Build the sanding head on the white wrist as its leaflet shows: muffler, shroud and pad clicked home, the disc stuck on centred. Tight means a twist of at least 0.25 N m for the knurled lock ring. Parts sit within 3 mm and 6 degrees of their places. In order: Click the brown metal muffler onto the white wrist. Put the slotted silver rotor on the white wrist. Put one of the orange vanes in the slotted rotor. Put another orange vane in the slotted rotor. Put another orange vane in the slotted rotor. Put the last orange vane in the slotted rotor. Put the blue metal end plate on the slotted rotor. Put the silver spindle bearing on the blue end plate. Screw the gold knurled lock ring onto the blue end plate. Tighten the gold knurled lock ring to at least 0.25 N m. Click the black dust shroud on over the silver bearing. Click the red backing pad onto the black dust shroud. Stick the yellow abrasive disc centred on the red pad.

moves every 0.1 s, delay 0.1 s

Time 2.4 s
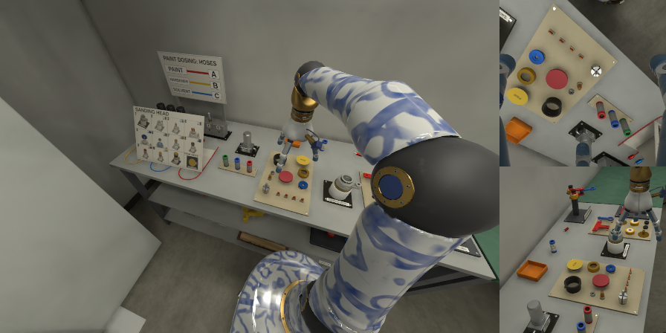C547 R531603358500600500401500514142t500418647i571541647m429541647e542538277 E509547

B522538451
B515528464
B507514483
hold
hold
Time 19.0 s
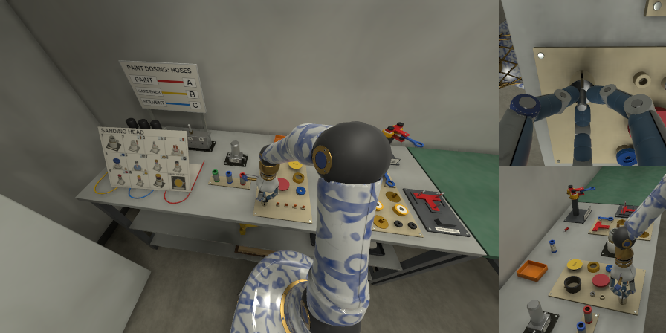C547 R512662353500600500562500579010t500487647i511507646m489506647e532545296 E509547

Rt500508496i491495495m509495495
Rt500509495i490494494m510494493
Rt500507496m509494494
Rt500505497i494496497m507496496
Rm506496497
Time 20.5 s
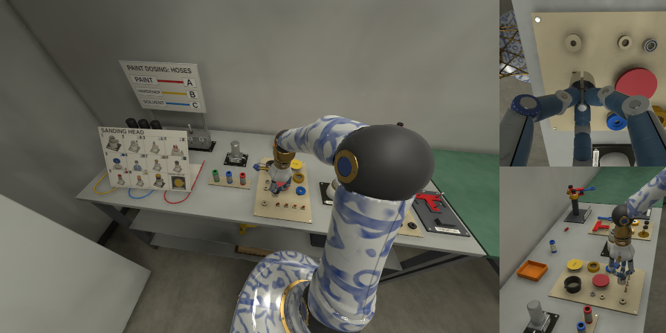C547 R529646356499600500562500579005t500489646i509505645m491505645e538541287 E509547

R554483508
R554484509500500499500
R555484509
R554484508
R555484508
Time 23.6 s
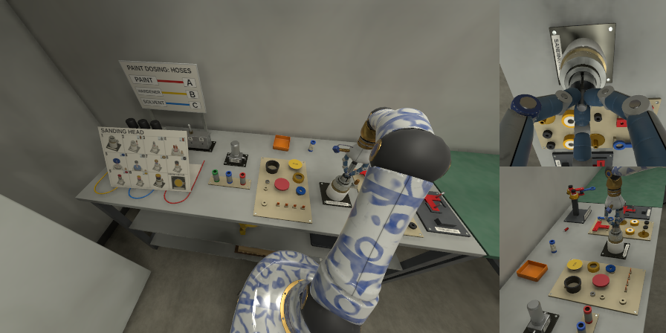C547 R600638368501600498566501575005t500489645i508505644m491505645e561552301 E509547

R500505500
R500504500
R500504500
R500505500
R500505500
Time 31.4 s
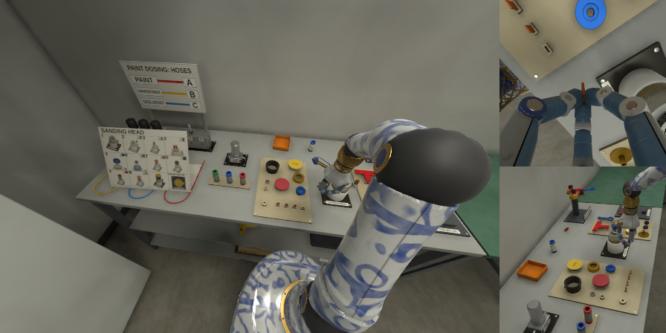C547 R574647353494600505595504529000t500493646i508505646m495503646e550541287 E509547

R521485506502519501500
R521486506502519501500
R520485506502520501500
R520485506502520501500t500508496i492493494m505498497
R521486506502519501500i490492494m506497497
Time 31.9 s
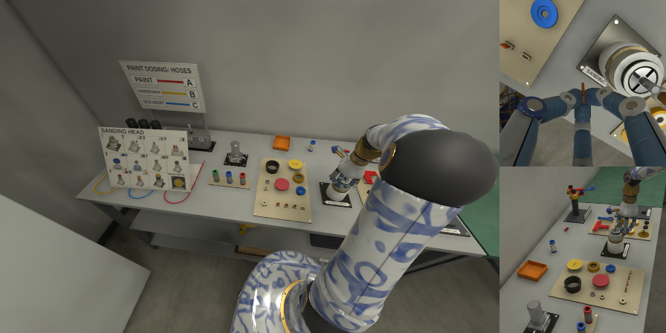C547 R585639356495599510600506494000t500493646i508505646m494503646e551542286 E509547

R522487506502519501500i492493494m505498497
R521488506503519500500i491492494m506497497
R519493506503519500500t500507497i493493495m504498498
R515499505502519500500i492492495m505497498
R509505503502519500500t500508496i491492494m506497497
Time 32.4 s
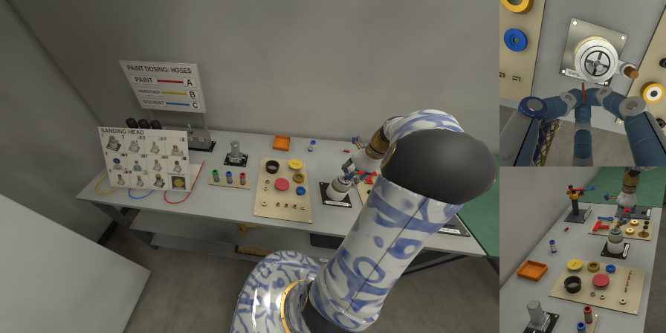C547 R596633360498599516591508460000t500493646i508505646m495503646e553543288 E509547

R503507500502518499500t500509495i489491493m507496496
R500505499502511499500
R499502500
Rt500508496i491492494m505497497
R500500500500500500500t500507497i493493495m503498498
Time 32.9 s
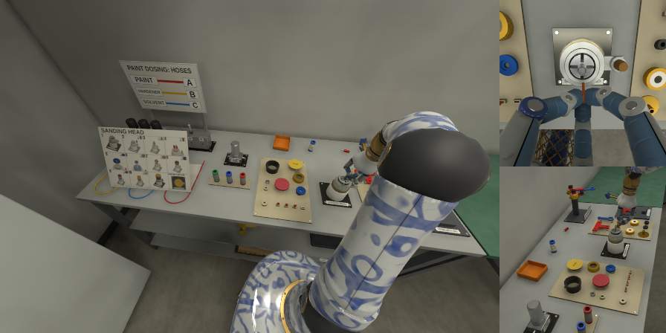C547 R599635360502598519579510440000t500493646i508505646m495503646e552543288 E509547

hold
R500502501
R500503502500501499500t500507496
R499504502
R499505501501501499500
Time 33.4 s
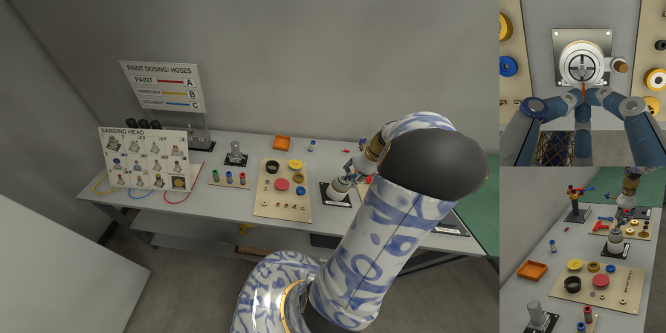C547 R599636361503598519579509439000t500493647i508505646m494503646e552543289 E509547

R500505502
R500504502
R499504502501500500500
R499505502501501499500
R500505501
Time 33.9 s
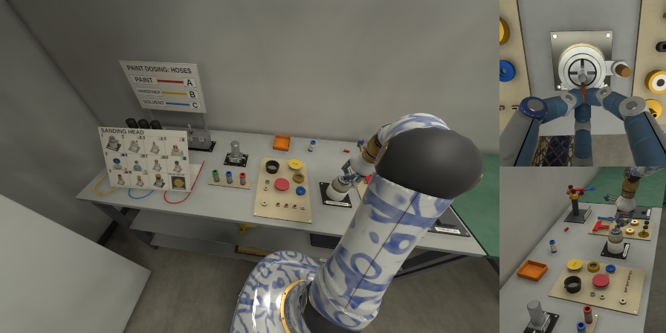C547 R598638362504598520578509438000t500493646i508505646m494503646e552543290 E509547

R500505501500500500500
R501505500
R500505500
R500504500
R500502499
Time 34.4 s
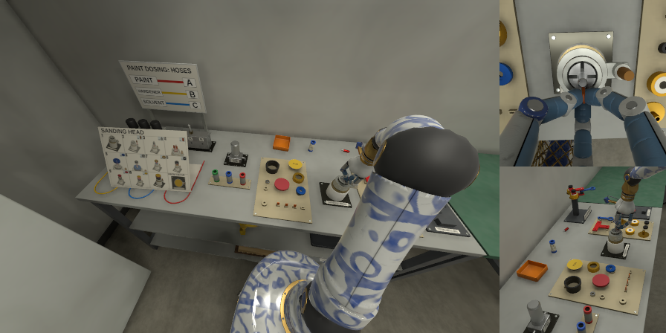C547 R599641362504598520578509438000t500493646i508505646m494503646e553544291 E509547

R500502499
R499502499499500500500
R500502501495500501500
R501503503490500501500
R501504505487500502500
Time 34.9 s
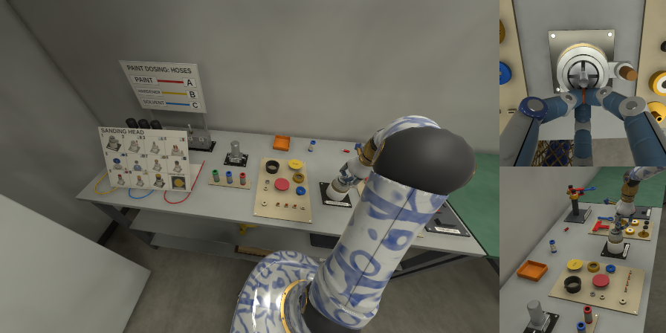C547 R599642362504599515578507438000t500493647i508505646m494503646e553546295 E509547

R501504505488500502500t500506497i494494496m503499498
R500502503493500501500t500502499i498498499m501500500
Rt500499500i501500500m499500500
Rt500499500i501501500m499501500
Rt500498500i501501500m498501500
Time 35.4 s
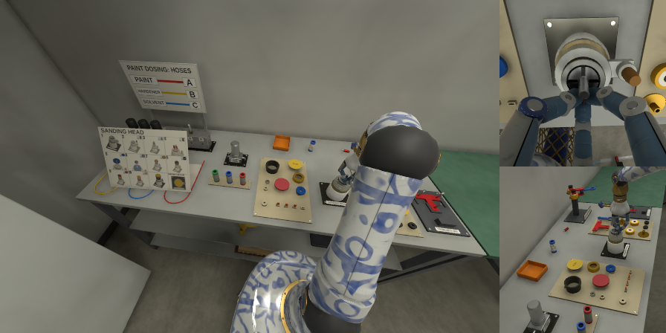C547 R599644363502600502578500437001t500492647i509505647m494504646e554550301 E509547

Rt500498500i502501500m498501500
Rt500493499i505502499m494503500
Rt500494500i505502500
Ri503501500m495503500
hold
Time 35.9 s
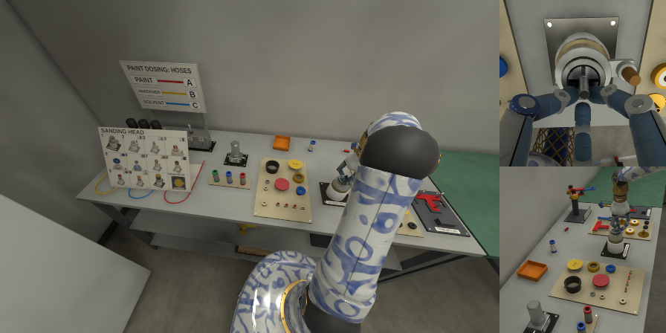C547 R599644363502600502578500437012t500486646i513508646m489506646e554550301 E509547

Rm498501501
hold
hold
R500494500
R500488500
R500482500
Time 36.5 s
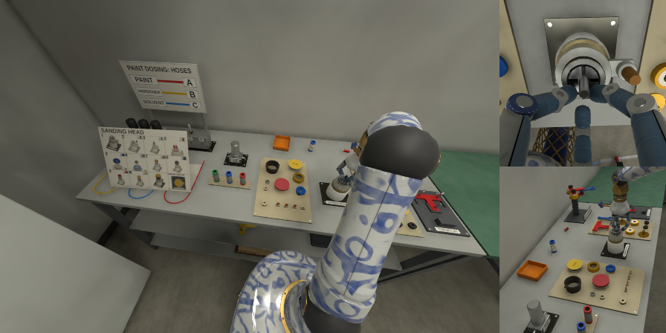C547 R599642363502600502578500437016t500484647i514508646m486508647e554549300 E509547

R497479499499499500500t500499500i501501500m499500500
R488486497499492500500
R478496494500485500500
R473504492500481501500
R473508492499481501500
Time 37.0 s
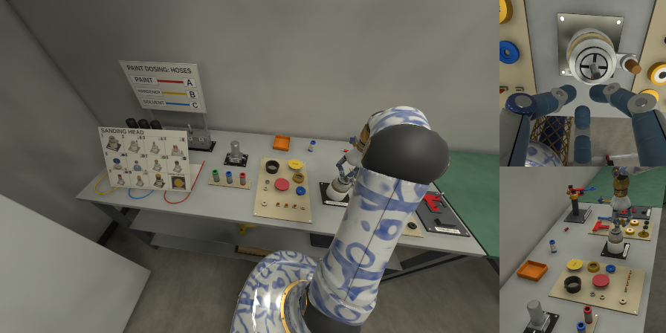C547 R592636362502600502586500449018t500483647i515509646m485508647e551545295 E509547

R474511493499480500500
R474511493500480500500
R473511492500480501500
R474511492499481501500
R474511493499481500500
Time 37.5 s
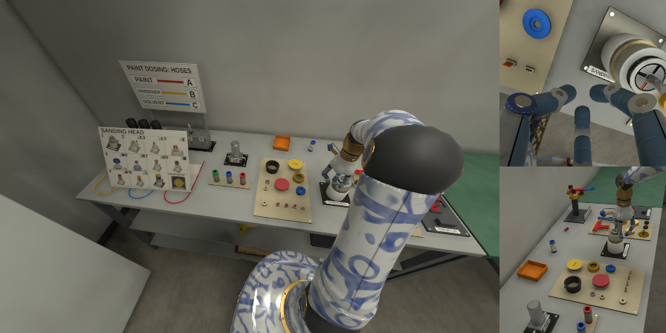C547 R580641358501600502598500480018t500483647i515509646m485508647e548543291 E509547

R474512493500481500500
R474511493500481501500
R474511492499481501500
R474511492499481500500
R474512493500480500500
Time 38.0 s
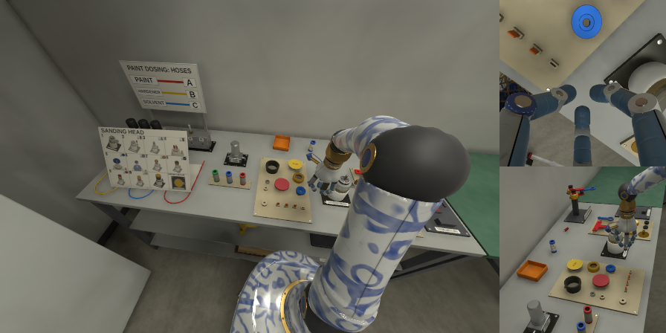C547 R564648353500600501598500519018t500483647i515509646m485508647e544541287 E509547

R475513493500480501500
R476515493499481501500
R477516493499481500500
R478518494500481500500
R484519495500481500500
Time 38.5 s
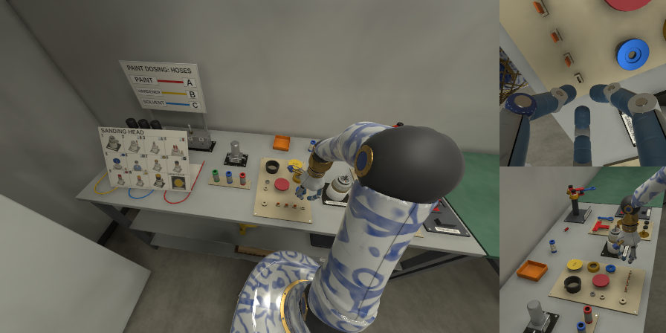C547 R553655350500600500587500549018t500483647i515509646m485508647e542541287 E509547

R491518497500481500500
R496515499500480500500
R499512499500482500500
R500506500500489500500
hold
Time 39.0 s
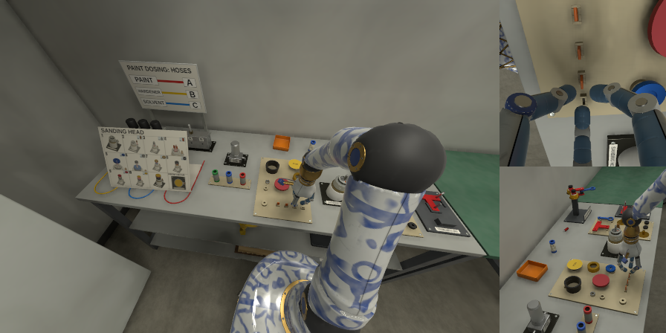C547 R548664348500600500564500576018t500483647i515509646m485508647e543543291 E509547

R500500500
hold
R500501500t500502500i498499500m502499500
R500507500t500504499i497498499m505498498
R500513500500499501500t500501500i499499500m502500500
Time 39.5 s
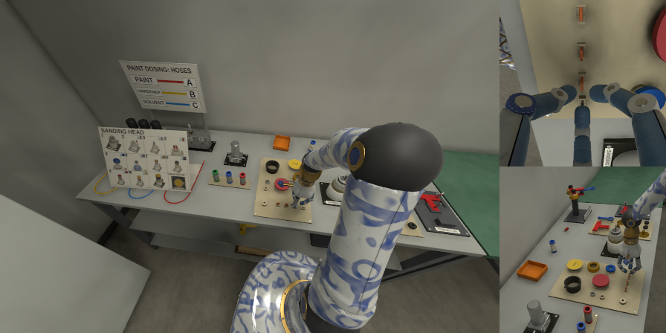C547 R548666348500600500562500578015t500485647i514508646m487507647e543543293 E509547

R500514500i499500500
R500511499
R500506500
hold
hold
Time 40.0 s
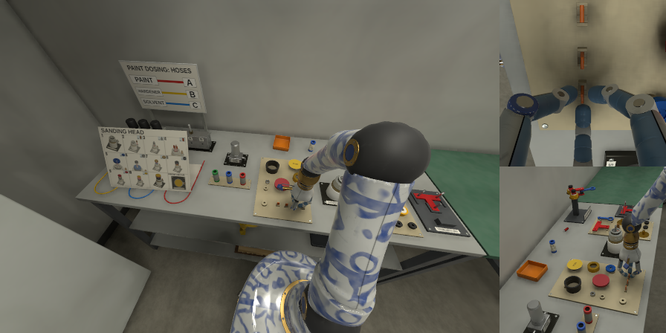C547 R548670348499600500561500579014t500485647i513508646m487508647e544545296 E509547

Rt500503500i499499501m503498500
Rt500505500i497498501m505497500
Rt500506500i496497500
Rt500506500i495497500m505497500
Rt500506500i495497500m505497500
Rt500501499i499499499m503498499
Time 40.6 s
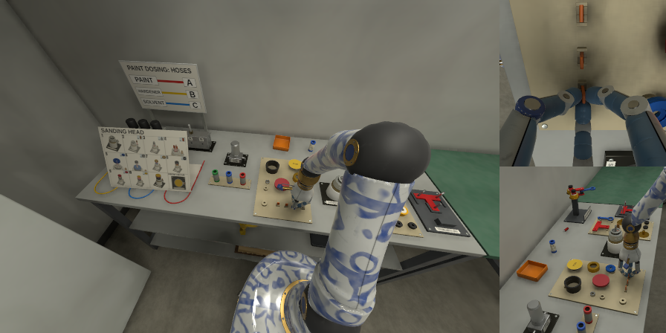C547 R548670348499600500561500579004t500491647i509506647m492505647e544545296 E509547

Rt500504497i495496496m504497496
Rt500507495i491494493m508495493
Rt500508496i490494494
Rt500506497i493495496m506497497
Rm505497498
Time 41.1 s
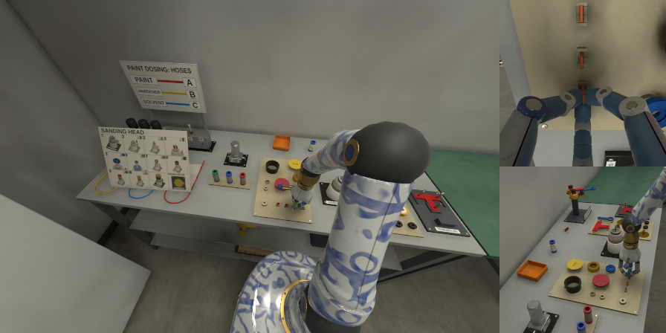C547 R548670348499600500561500579000t500492646i508505646m495503645e544545296 E509547

hold
hold
R501490500
R502479500
R511470503500500501500
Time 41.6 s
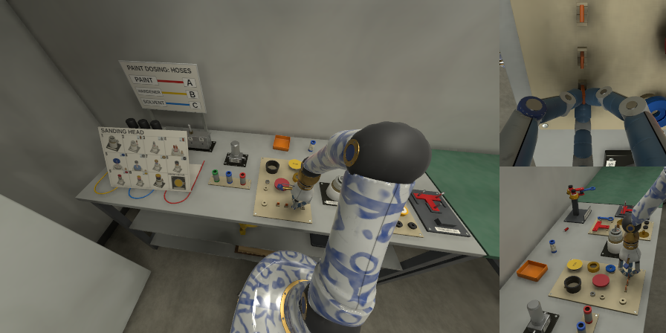C547 R548669348499600500561500579000t500492646i508505646m494503646e544545295 E509547

R521466506500500502500i492494495
R532467510500500503500t500507497i491493495m507496496
R539470512500500503500t500508496i490493494m508496495
R543474513500500503500
R545475513500500503500i490493493
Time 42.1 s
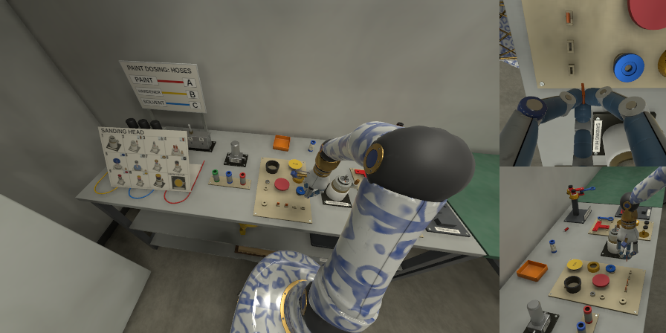C547 R560652352496600501561502579000t500493646i508505646m495503646e547542288 E509547

R545475513500500503500
R545475513500500503500
R545476513500500503500
R545476514501500503500
R545476514501500503500
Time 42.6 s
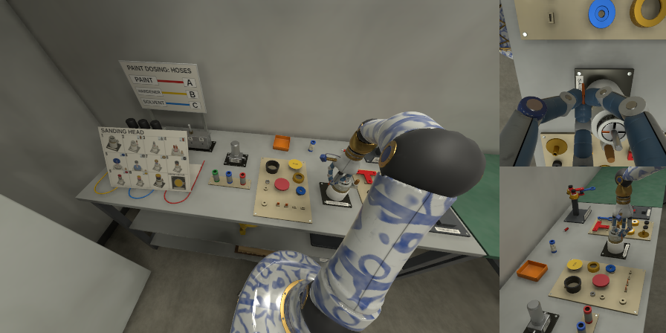C547 R583639359490599501561506579000t500493646i508505646m495503646e556545292 E509547

R545479513501500503500
R541489512500500503500
R534500510500500503500
R521510507501500503500
R509515503501500503500
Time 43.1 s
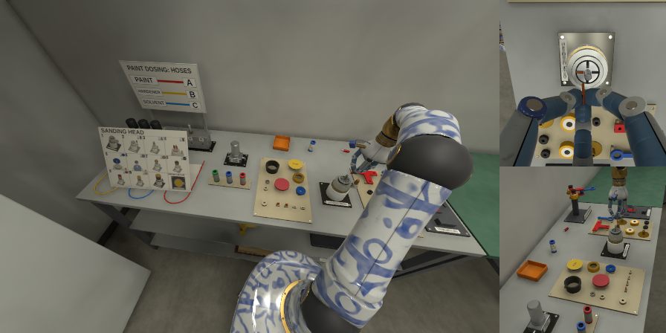C547 R605631366483599501560509579000t500493646i508505646m495503646e569554300 E509547

R502511501i492493495m505497497
Rt500506497i494494496m503498498
hold
hold
R499501500
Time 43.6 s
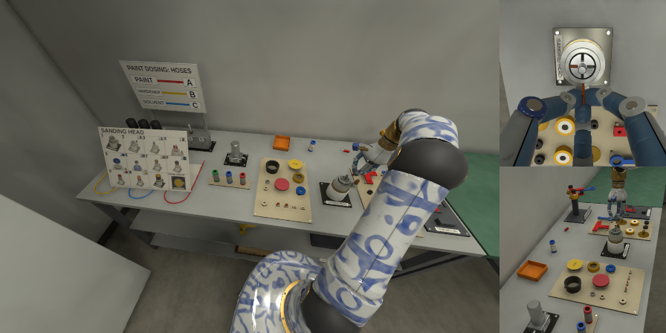C547 R607635367481598502560510579000t500493646i508505646m494504646e572557302 E509547

R498503500501501500500
R497504499
R498504499t500507496i493493495m505497497
R498505500501501501500
R497505500i492493495
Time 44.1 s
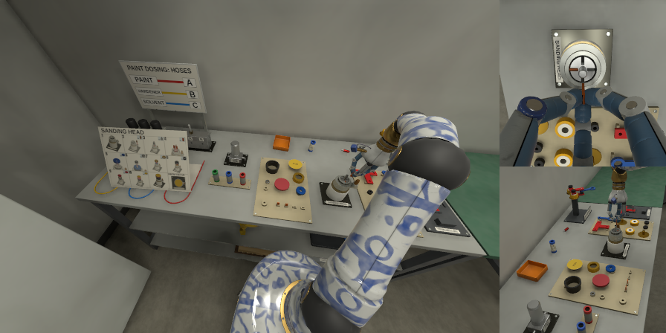C547 R606637367480598503561509579000t500493646i508505646m494504646e572556301 E509547

R497504500
R498504500i492492494
R498505500500501501500t500508496
R499505499m506497497
R500505499i491492494
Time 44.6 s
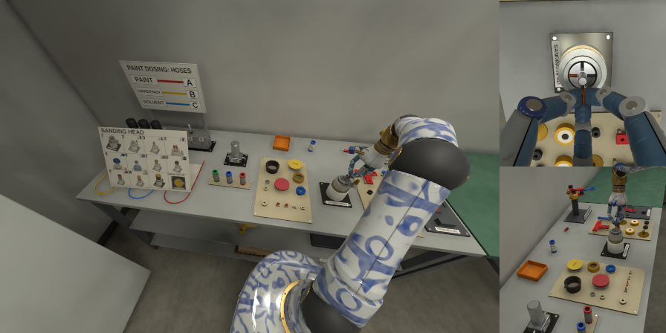C547 R605639367479598504562510578000t500493646i508504646m494504646e572556301 E509547

R500505500
R500504500m506496497
R500503500t500509495
R501502500m506496496
R501502500
